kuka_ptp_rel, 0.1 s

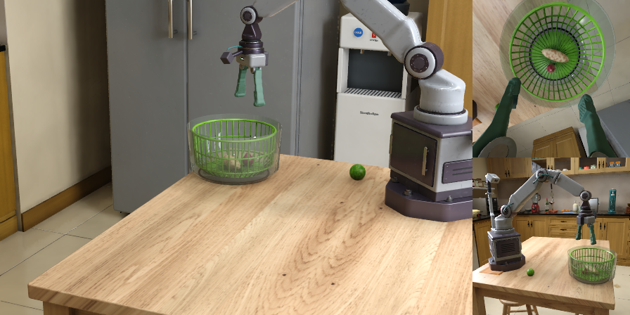R joints 51 47 75 0 57 126, 320 -395 960, 1 -1 -100, 5 -100 1, 100. Camera 1159 1476 1433, -38 -88 -30, -92 39 1

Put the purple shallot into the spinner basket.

PTP_REL {A1 0.00, A2 -0.40, A3 -0.31, A4 0.00, A5 0.71, A6 0.00}
